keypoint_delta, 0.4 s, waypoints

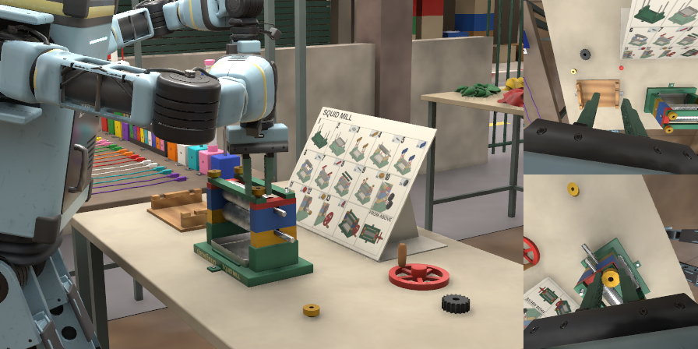R -14 360 1424, 0 100 0, -99 0 -16, 27. L -43 225 1882, 0 100 0, 28 0 -96, 38. Base. Camera 544, 0 23 97, 100 2 0

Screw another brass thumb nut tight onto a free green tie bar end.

R500500500511500508490500492 L500500500
